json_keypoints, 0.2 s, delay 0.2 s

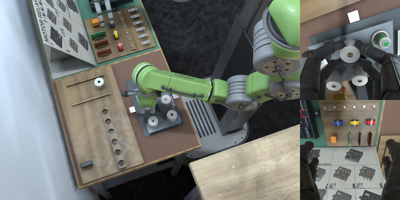R 415 -330 208, 0 0 -100, 0 100 0, 126, tips 18 -74 147, 18 74 147, -18 74 147, -18 -74 147. L 363 56 66, -1 0 -100, -33 -95 0, 16, tips 19 15 146, 18 -17 145, -18 -15 145, -18 16 146. Base. Camera 513 488 1261, -13 -35 -93, -94 33 1
{"right": {"points": [414.8, -329.7, 328.2, 415.2, -403.2, 208.5, 415.2, -257.1, 208.0], "thumb": [18.4, -73.8, 146.7], "index": [18.4, 73.7, 146.7], "middle": [-18.4, 73.7, 146.7], "ring": [-18.4, -73.7, 146.7]}, "left": {"points": [363.3, 55.5, 186.4, 356.8, 38.7, 66.5, 368.5, 72.6, 66.4], "thumb": [19.4, 15.2, 145.7], "index": [18.4, -16.7, 145.5], "middle": [-18.4, -15.0, 145.5], "ring": [-18.4, 16.2, 145.8]}, "base": [0.0, 0.0, 0.000]}

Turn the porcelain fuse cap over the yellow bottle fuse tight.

{"right": {"points": [414.8, -329.9, 328.2, 415.1, -403.4, 208.5, 415.1, -257.3, 207.9]}, "left": {"points": [363.4, 55.5, 187.8, 357.4, 47.3, 67.9, 369.0, 63.7, 67.8], "thumb": [17.5, 7.3, 143.1], "index": [19.4, -3.7, 141.0], "middle": [-17.4, -4.7, 141.2], "ring": [-17.4, 3.9, 141.2]}}
